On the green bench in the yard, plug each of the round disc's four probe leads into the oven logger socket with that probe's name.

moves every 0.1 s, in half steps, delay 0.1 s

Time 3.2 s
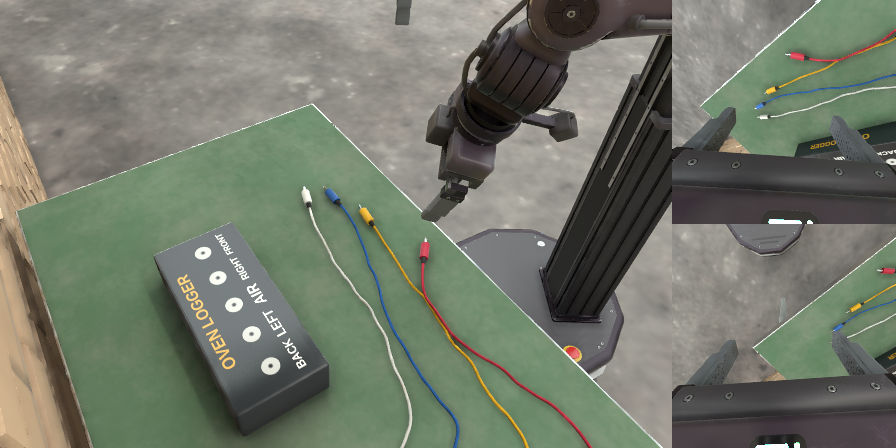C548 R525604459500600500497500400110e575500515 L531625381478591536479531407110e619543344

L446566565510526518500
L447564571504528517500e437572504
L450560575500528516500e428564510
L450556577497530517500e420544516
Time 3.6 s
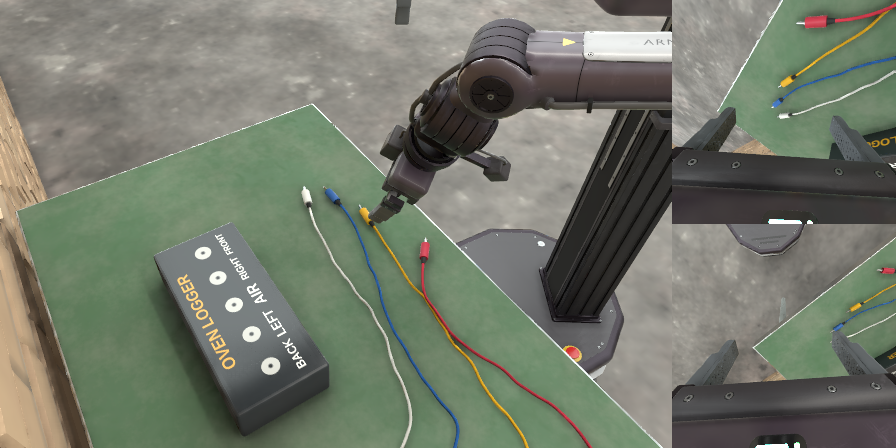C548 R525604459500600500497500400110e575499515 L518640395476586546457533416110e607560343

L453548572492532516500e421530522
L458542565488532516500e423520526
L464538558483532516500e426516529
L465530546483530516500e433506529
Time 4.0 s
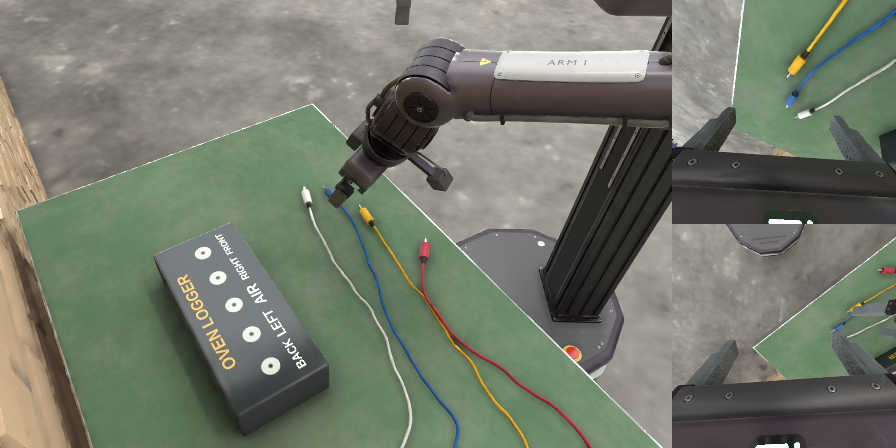C548 R525604460500600500497500400110e575499515 L508651410477586546434522428110e591567348

L469524539484526514500e440498529
L472518530485522512500e451496526
L478512521487518511500e457494525
L482508515488514509500e466496521
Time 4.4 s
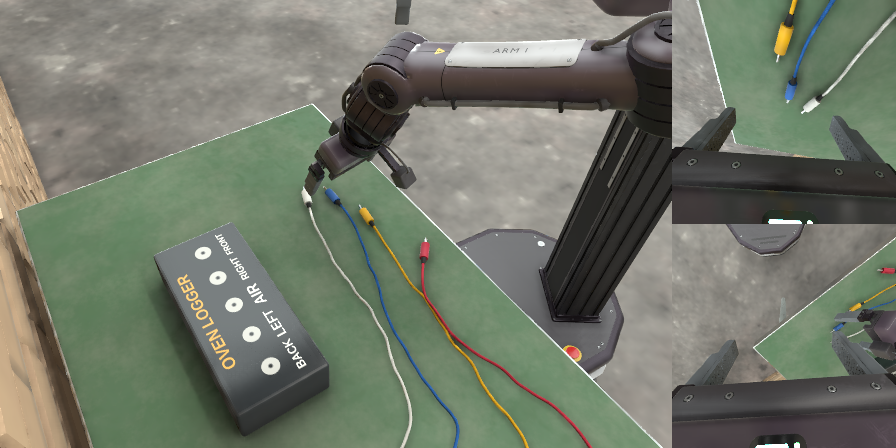C548 R525604460500600500497500400110e575499515 L501657418477589540420507440110e578568354

L489502510491510506500e477494514
L497502505495506504500
hold
hold
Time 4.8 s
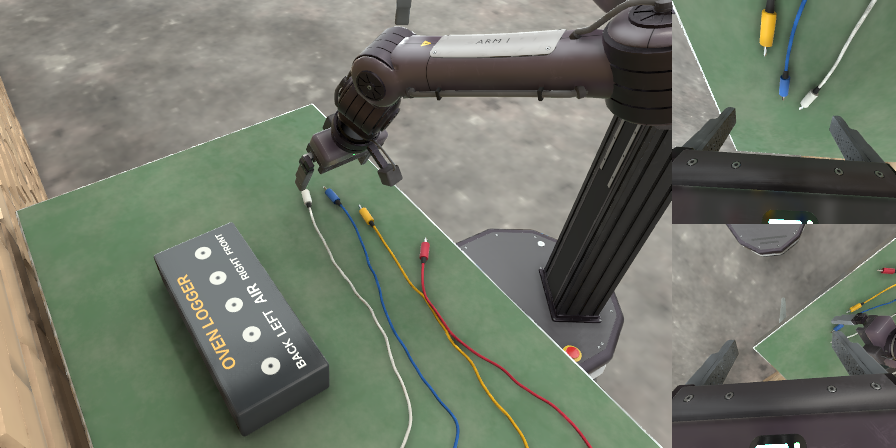C548 R525604460500600500497500400110e575499515 L498658420476590537416500446110e573566356

L502498501
hold
L503498502500500500460
L503498502500500500460
L503498502500500500460
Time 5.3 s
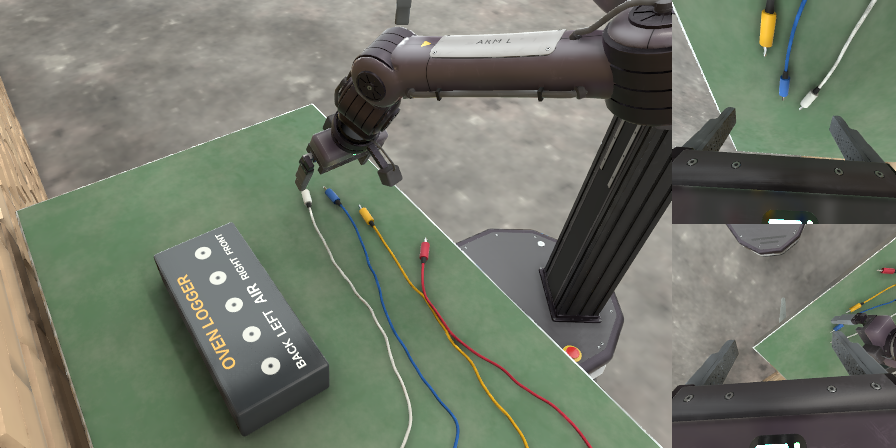C548 R525604460500600500497500400110e575499515 L498658420476590537416500446110e573566356

hold
L502498501500500500460
L502498501500500500460
L501498503500500500460
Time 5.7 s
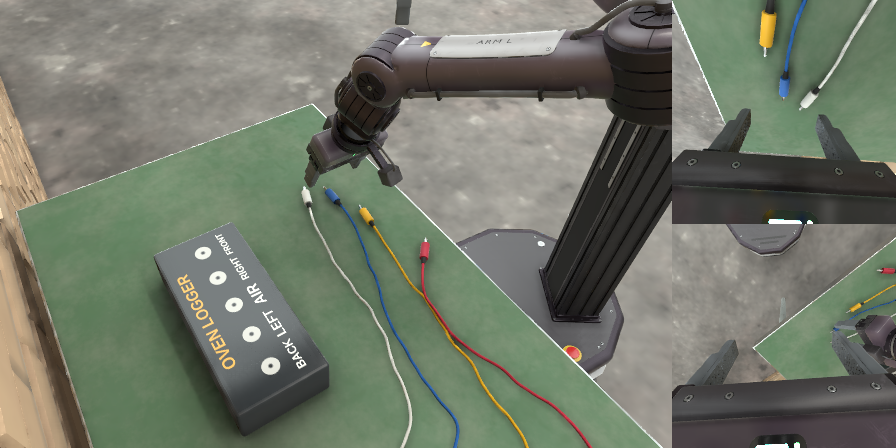C548 R525604460500600500497500400110e575499515 L498658419476590537416500446068e573566356

L502498504500500500470
L503498502
hold
hold
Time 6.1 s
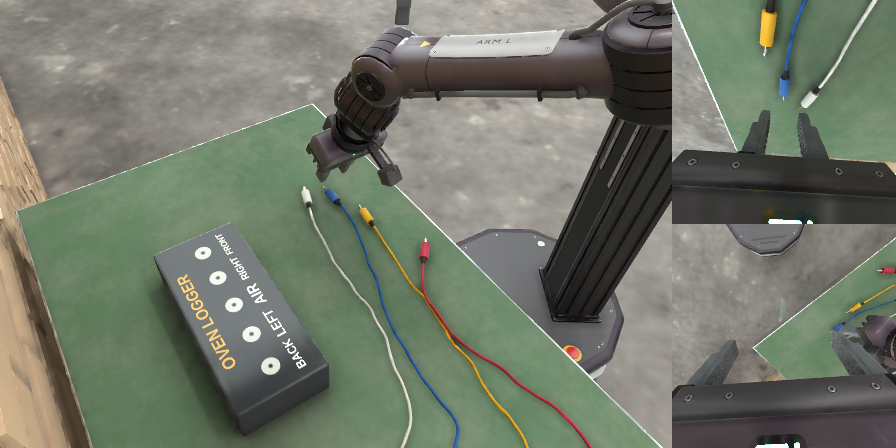C548 R525604460500600500497500400110e575499515 L498658420476590537416500446031e573566357

L503504502
L503514502
L502526504
L502536504497500501500
L502540504
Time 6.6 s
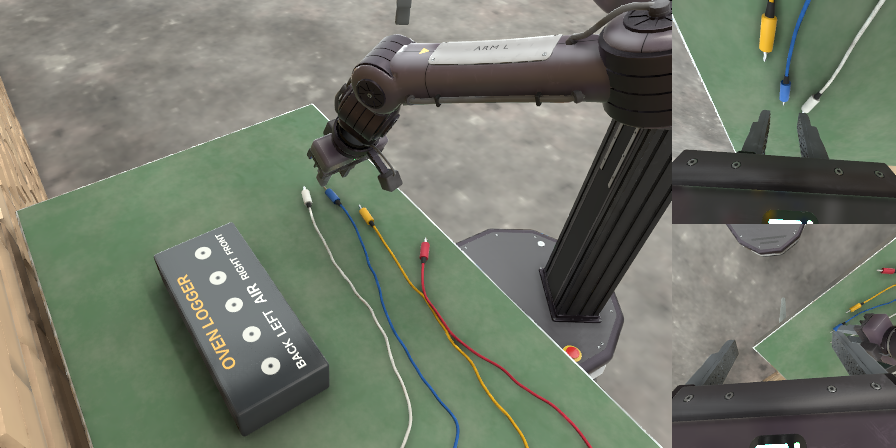C548 R525604460500600500497500400110e575499515 L498661420476590537416501446031e573568357

L503538502
L502532501500498500500
L502524501
L502516501
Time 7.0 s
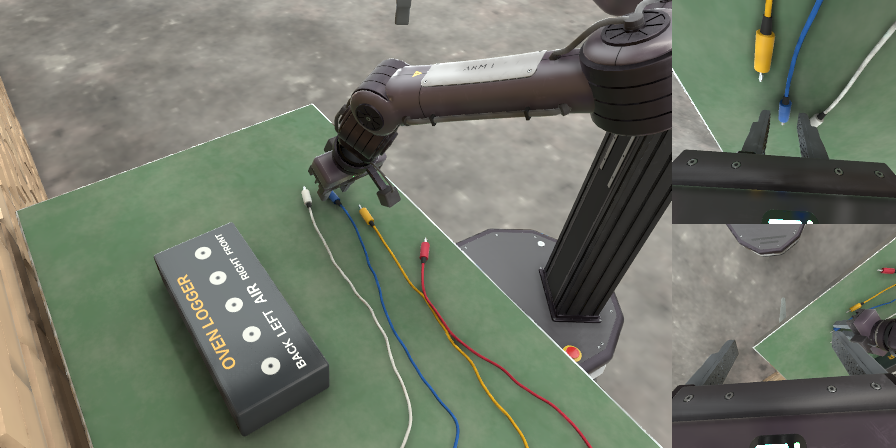C548 R525604460500600500497500400110e575499515 L498670420476590536416500445031e571571359

L502508501
L502502504
L502500504500500500469
hold
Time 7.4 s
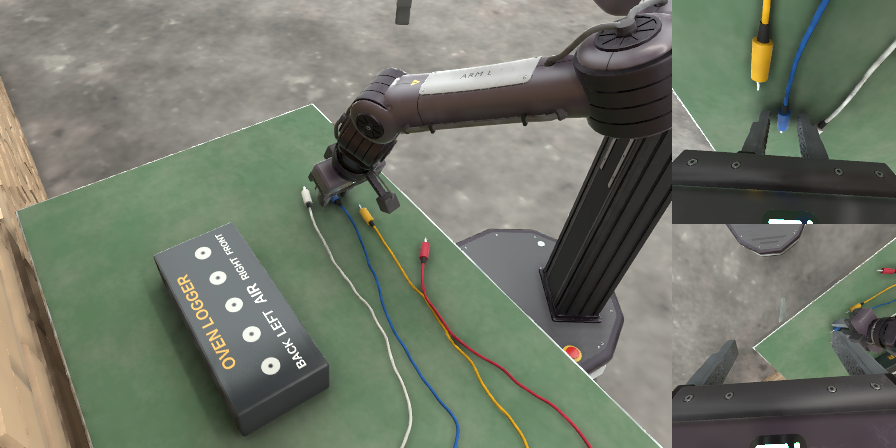C548 R525604459500600500497500400110e575499515 L498672420476590536416500445031e571572360

hold
hold
hold
L503500502
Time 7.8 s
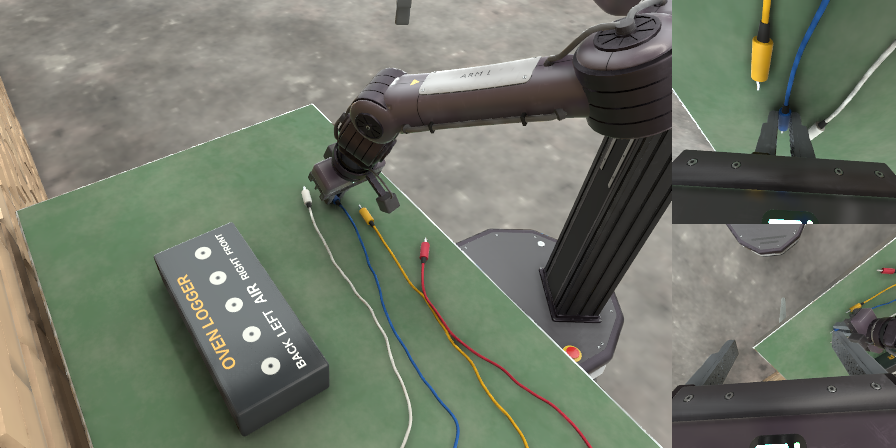C548 R525604460500600500497500400110e575499515 L498672420476590536416500445012e571572360

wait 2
L502488501
L503476499499502502500
L500458493494504506500
L499446483487508511500e506472490
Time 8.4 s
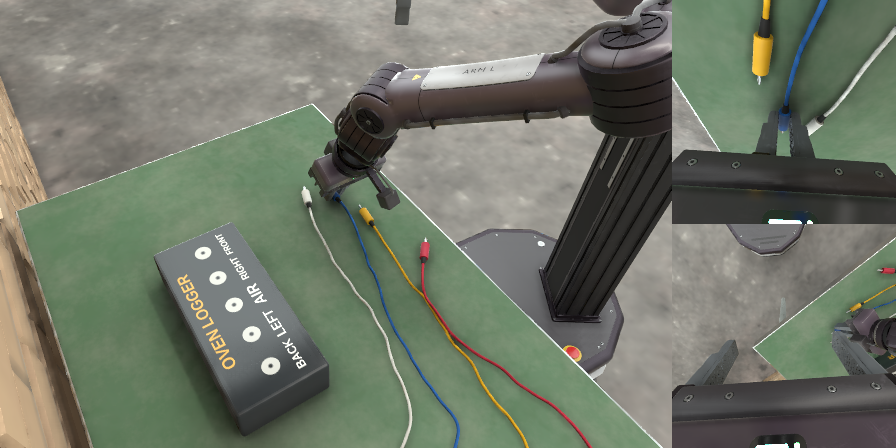C548 R525604460500600500497500400110e575499515 L498669420476590536416499446012e571572359

L496440472477514514500e506466490
L494442461473516517500e509468489
L492448455471518517500
L493452451471518517500
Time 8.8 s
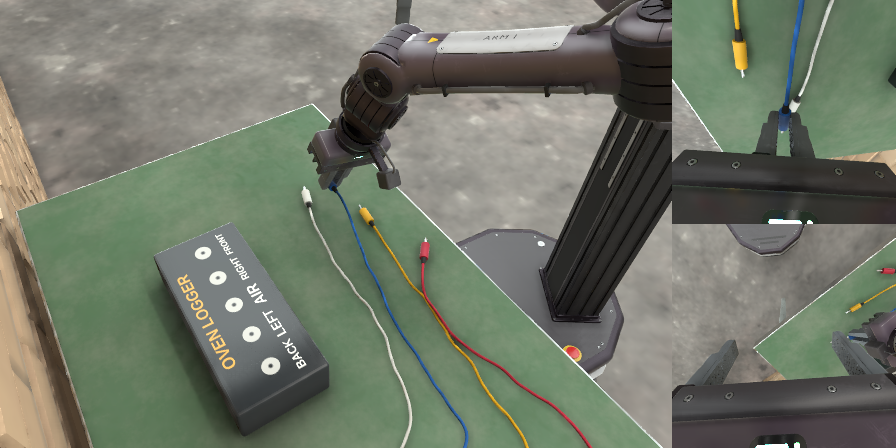C548 R525604460500600500497500400110e575499515 L497657412469592523412481456012e574565356

L492458448470516514500
L492462448468516513500
L491464445468516513500
L491468445468516511500
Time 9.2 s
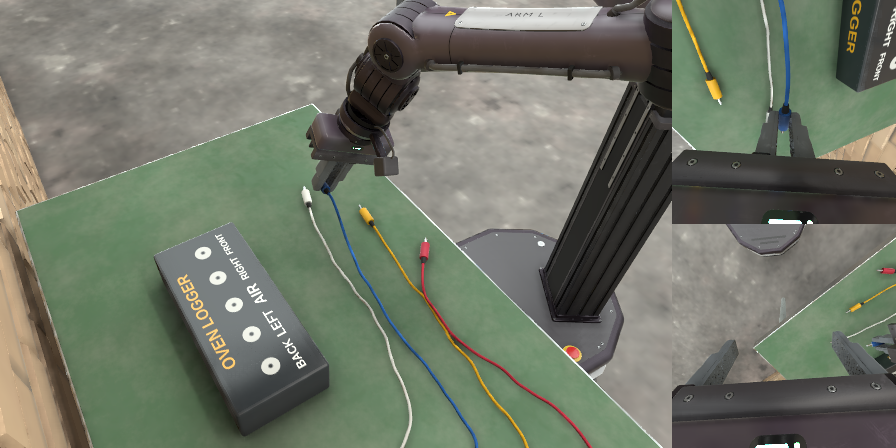C548 R525604459500600500497500400110e575499515 L495648400460591507411463475012e578560353

L491472443466516510500
L491472443466516510500
L491476443467516508500
L491476443467514508500
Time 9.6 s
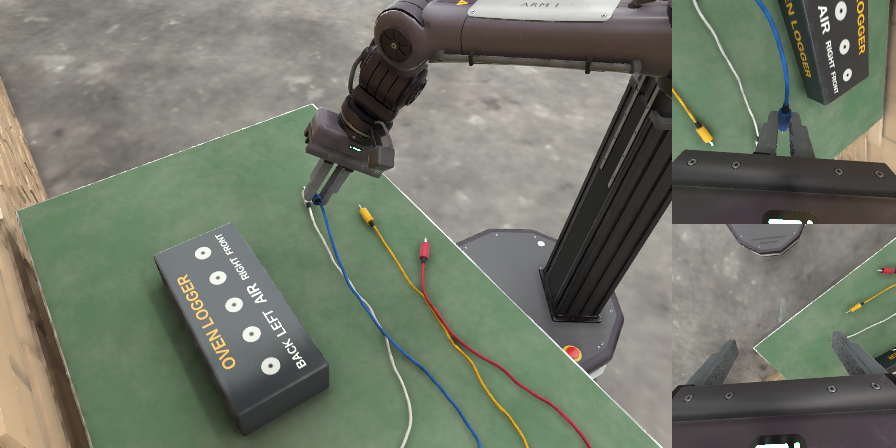C548 R525604460500600500497500400110e575499515 L492642387453588490412453497012e581558351

L492478441465514507500e506490499
L492482441465514504500
L490482440465512504500
L492484441466512502500
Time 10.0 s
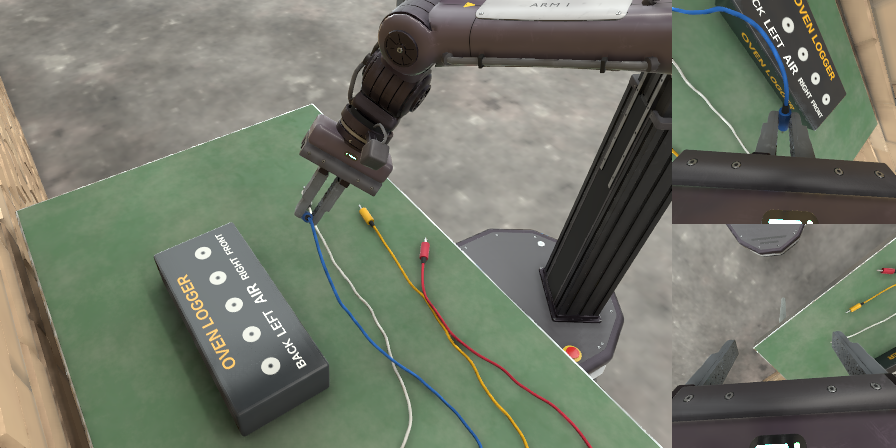C548 R525604460500600500497500400110e575499515 L489638374448581473415451519012e583557350

L492488441464512501500
L492490441462512500500
L492492441463510499500
L492492441464510497500
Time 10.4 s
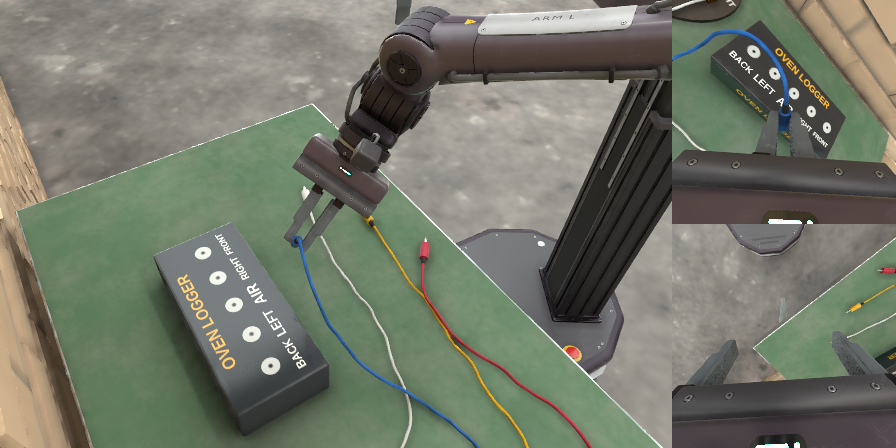C548 R525604459500600500497500400110e575499515 L487636360444571457418459539012e584557350

L490496440464510497500
L492500441464508497500e488496504
L491504443463508496500
L490508444464508494500
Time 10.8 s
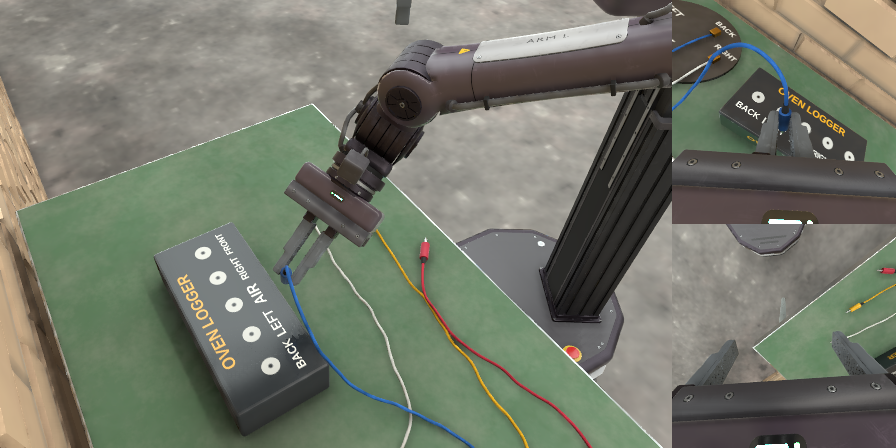C548 R525604459500600500497500400110e575499515 L484636347443559443420475554012e584557350

L491516445465506492500e478512510
L489522449465506492500e473518514
L491534457471504494500e471526517
L492538467482502496500e472528518
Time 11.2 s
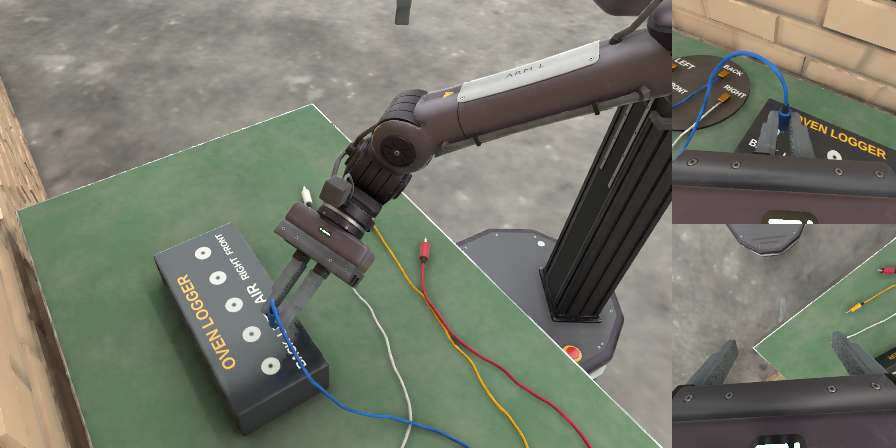C548 R525604460500600500497500400110e575499515 L482641334443546432422495562012e580559352

L496532479490502496500e480522514
L498524492e481512512
L501512498e488508509
hold
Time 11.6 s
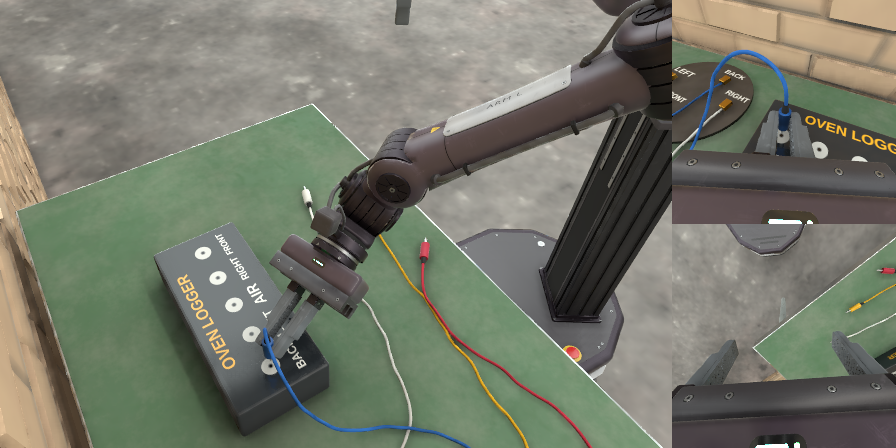C548 R525604459500600500497500400110e575499515 L480648330443543430422501563012e576563355

hold
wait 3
L503496502
L505494503
hold
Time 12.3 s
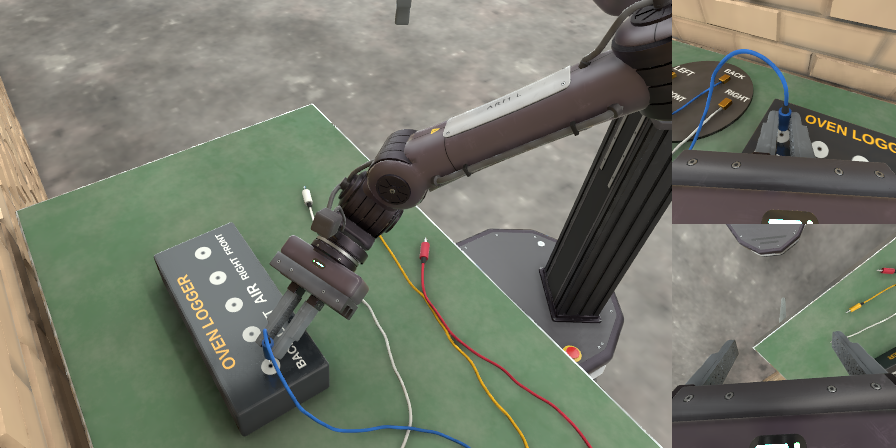C548 R525604459500600500497500400110e575499515 L480648330443543430422500563012e576563355

hold
hold
L502500501499500502500
L500502500
L501502498499500502500
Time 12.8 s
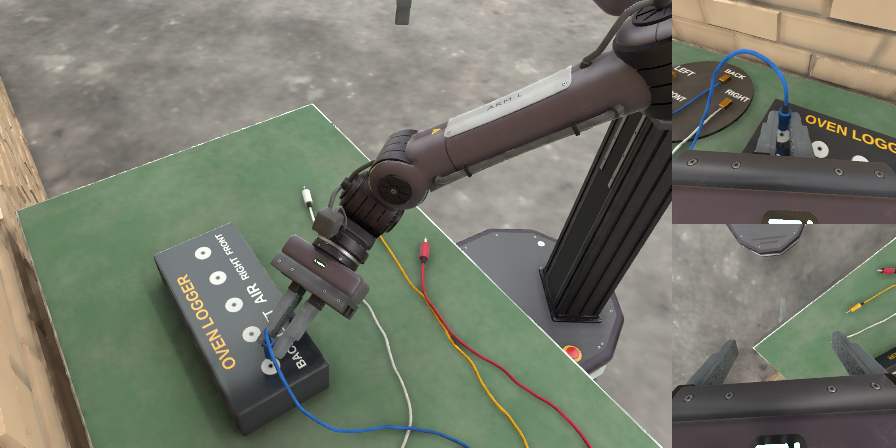C548 R525604460500600500497500400110e575499515 L480649330443542429422500563012e576563355

L502502501
L503504502
L503506502
L502506501
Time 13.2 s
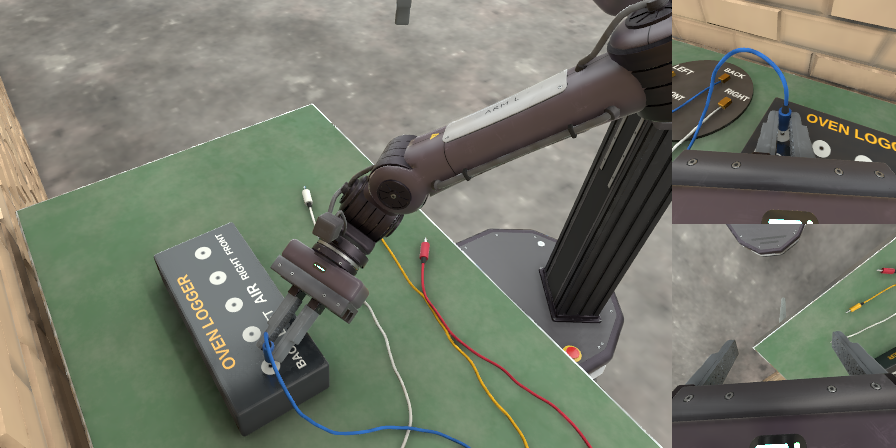C548 R525604459500600500497500400110e575499515 L480650330443542429422500563012e575564355

L501508503
L502512504
L503516502
L503526502
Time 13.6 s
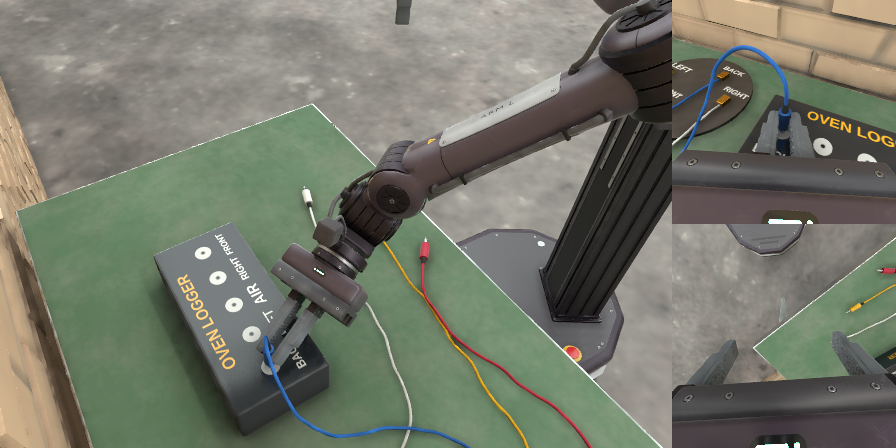C548 R525604460500600500497500400110e575499515 L480652330443541429422500563012e574565356

L503534502
L503536502
L503542502
L502544501
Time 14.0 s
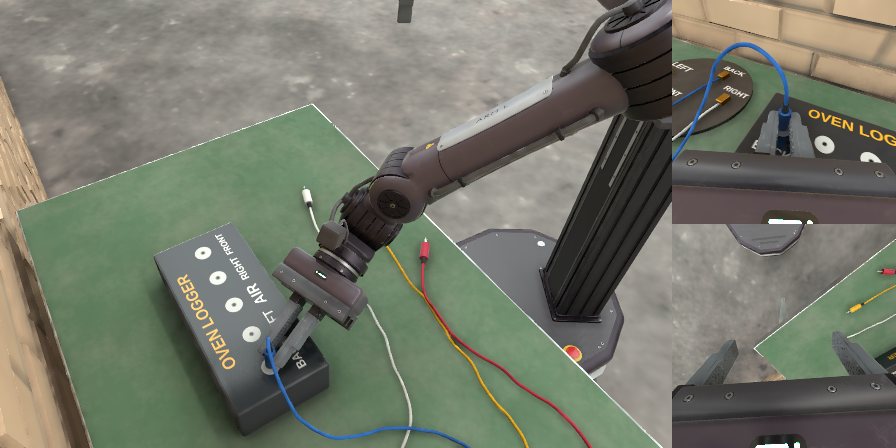C548 R526604460500600500497500400110e575500515 L480653330442538427421499562012e572567358

L502546501
hold
hold
L502552501
L502558501
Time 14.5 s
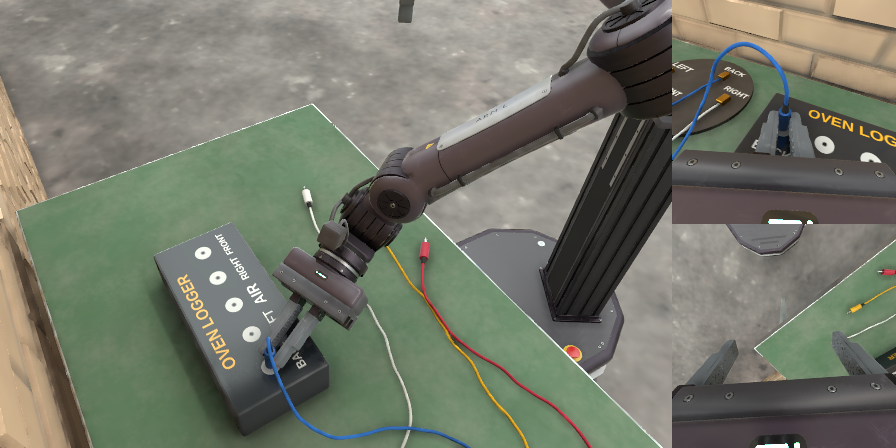C548 R526604460500600500497500400110e574500514 L480653330442537427421499562012e571568358

L502562501
L502564501509504489500
L502566501
L493512493501500498500
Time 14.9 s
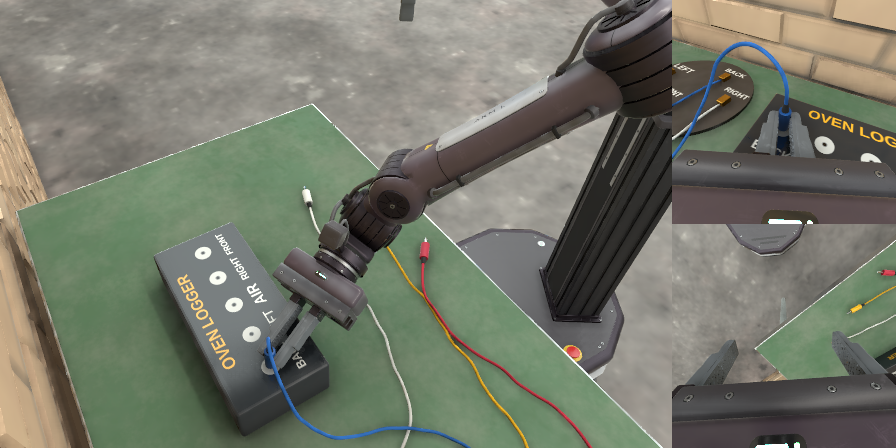C548 R527604461500600500497500400110e574500514 L480653330443535426421498561012e570569359

hold
R494502494
hold
hold
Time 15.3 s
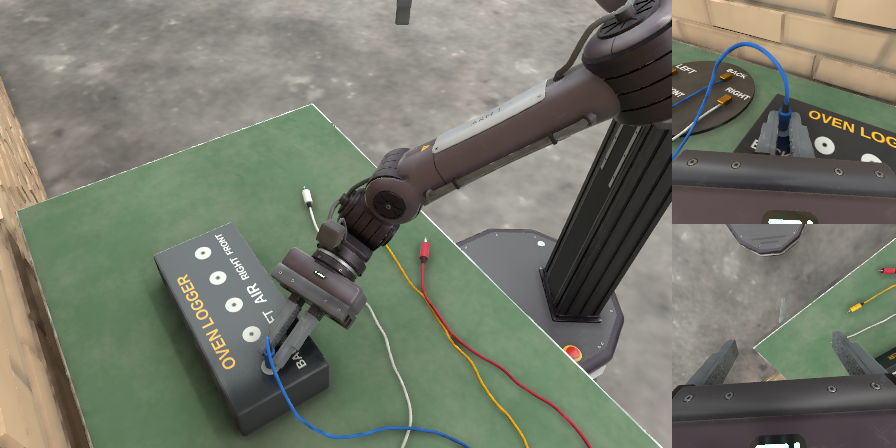C548 R525604460500600500497500400110e574500514 L480653330444535425420499560012e571568358

L493512493508506495500
L493512493512510491510
L493510496510508495508
hold
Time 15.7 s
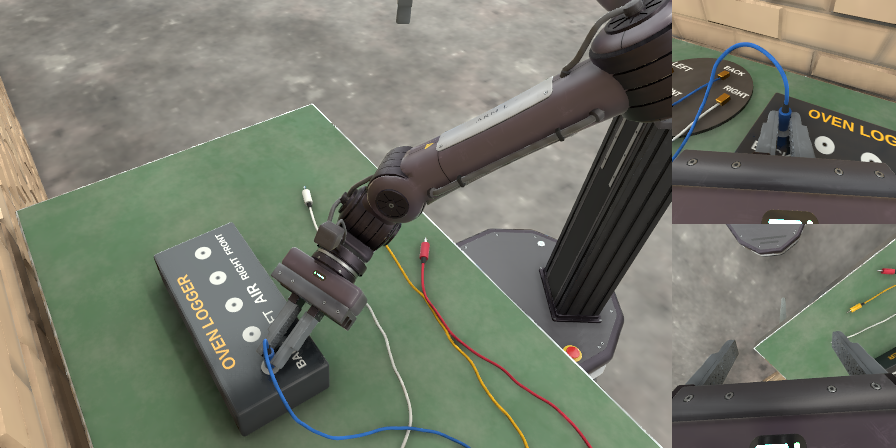C548 R526604460500600500497500400110e574500514 L480653330443540429422500563012e573567357

hold
L495504497500500500500
hold
L509494505
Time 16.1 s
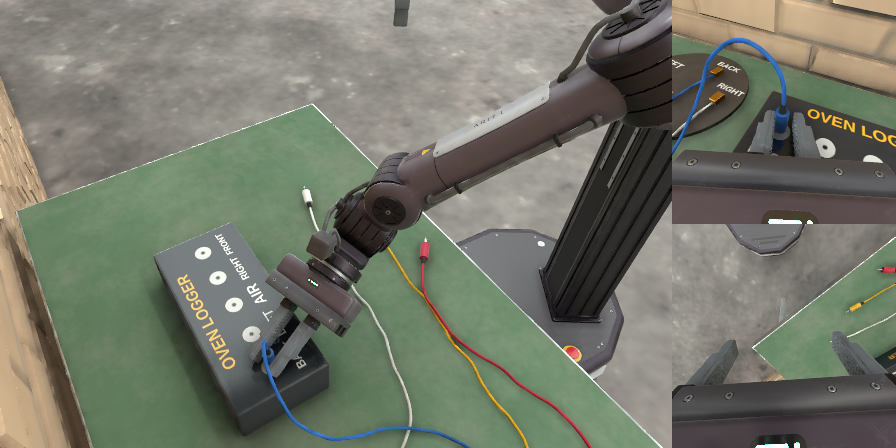C548 R525605459501600500497500400110e575500515 L478655328442542430423499564020e572567357

L507490504
L501482498
L498474496
L498468496
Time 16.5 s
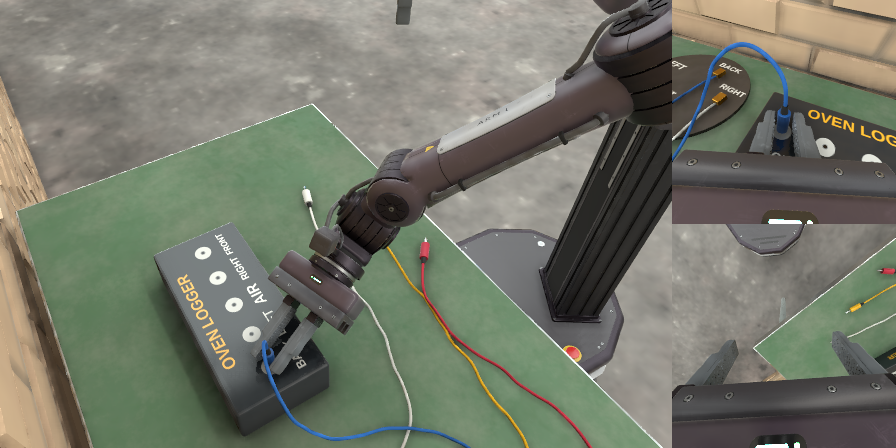C548 R525604460500600500497500400110e575499515 L479653329442542430423499564020e573566356

L501470498
L503478499
L502488501
hold
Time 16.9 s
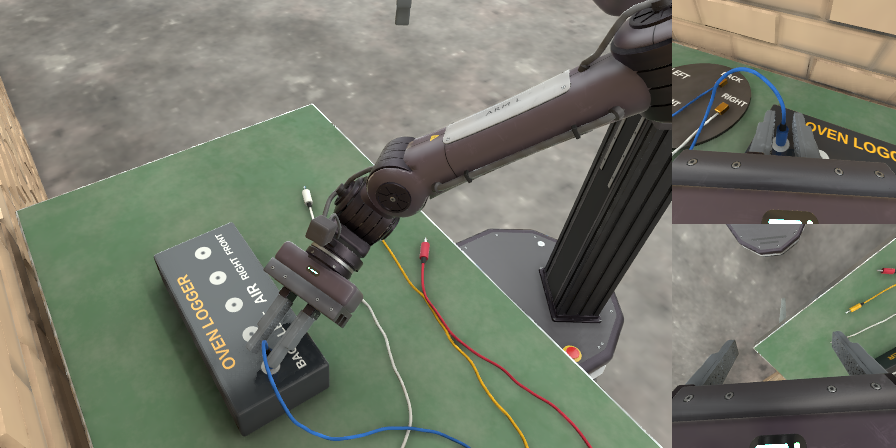C548 R525604459500600500497500400110e575499515 L478648328442542430423499564020e576563355

hold
L503498502500500500480
L503498502
hold
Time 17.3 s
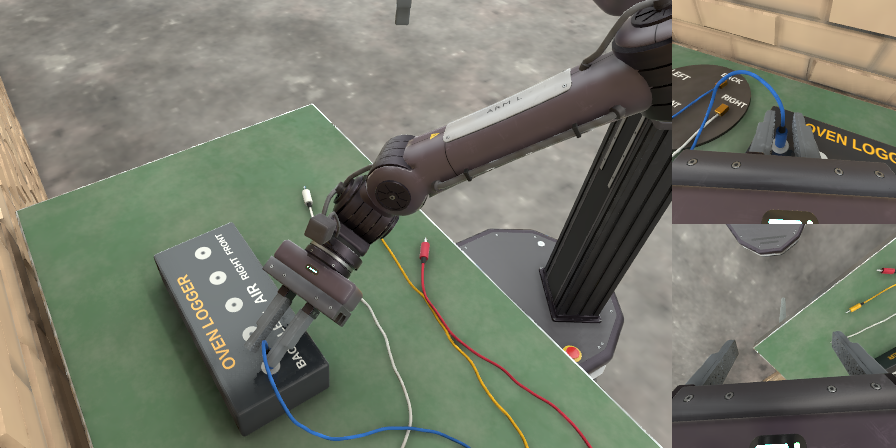C548 R525604459500600500497500400110e575499515 L478648328442542430423499564020e576563355

hold
hold
hold
L503502502
L503508502
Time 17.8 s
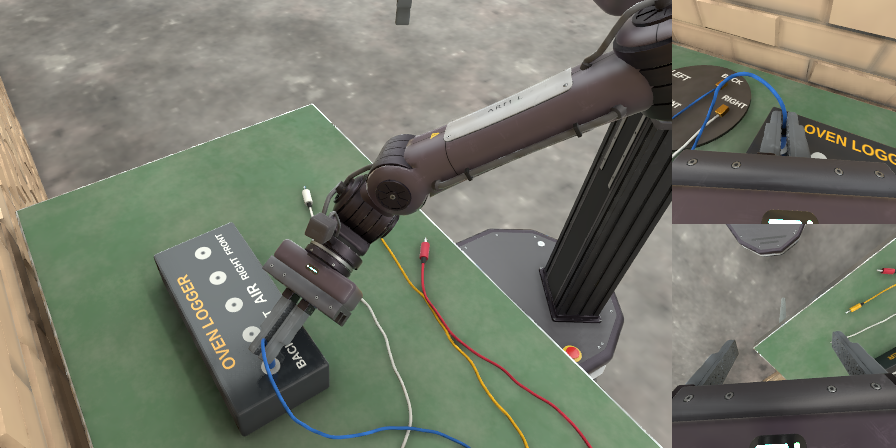C548 R525604460500600500497500400110e575499515 L478647328442542430423499563006e576563355

L503514502
L503528502
L503540502
L502552501
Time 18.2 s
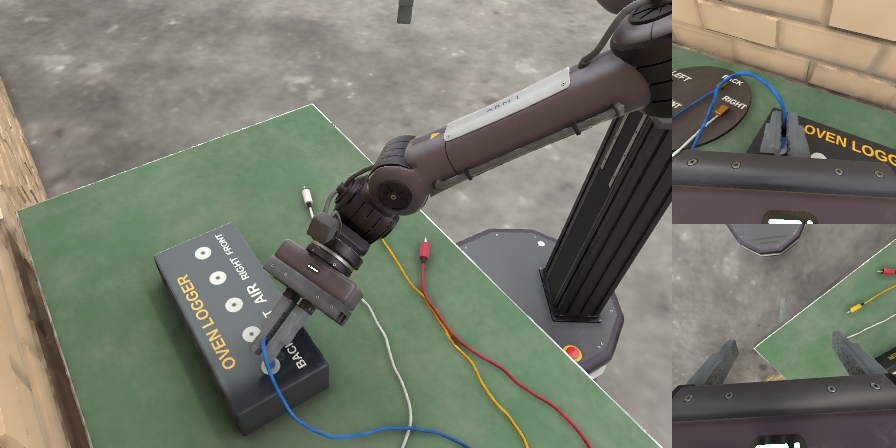C548 R526604460500600500497500400110e575500515 L478647328442540429422498563006e575564355

L502564501
L502562501
L503566502
R491504492 L493510493501500498500
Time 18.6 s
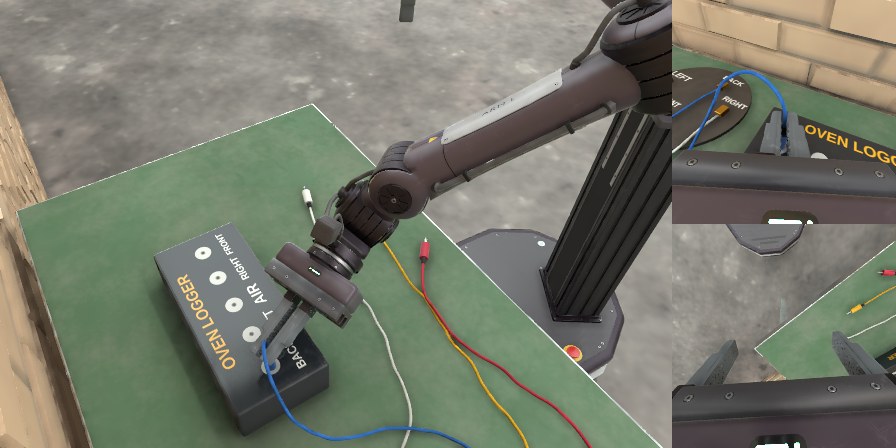C548 R527604461500600500497500400110e574500514 L478648328442537428422497562006e573566357

hold
hold
hold
hold
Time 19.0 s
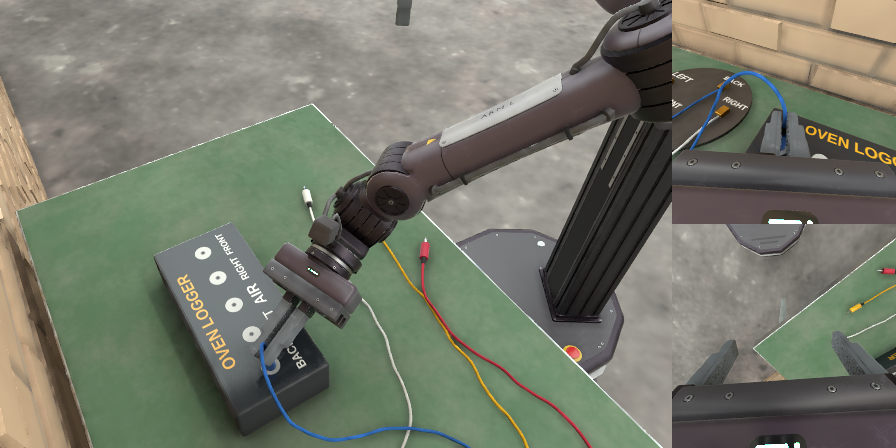C548 R526604460500600500497500400110e574500514 L478648327442537427421498562006e574566356

hold
L492514498505502496500
L492516498508504491500
L493512496
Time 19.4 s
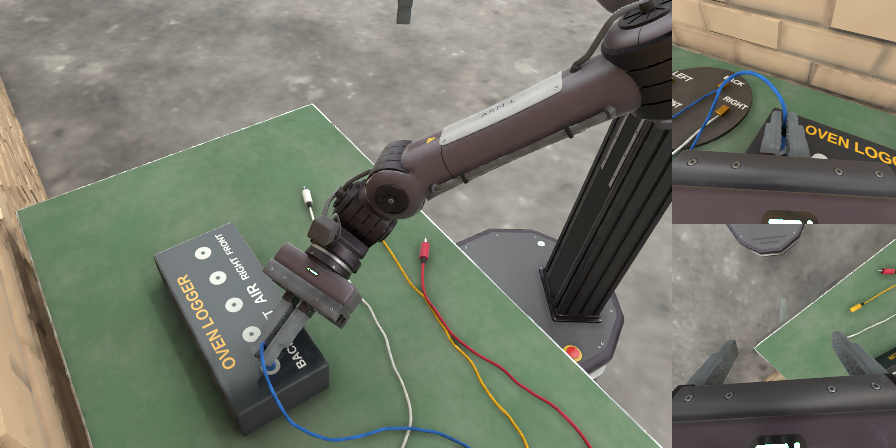C548 R526604460500600500497500400110e574500514 L478648327443539428421499562006e574566356

L495506497
hold
L495504497501502498500
hold
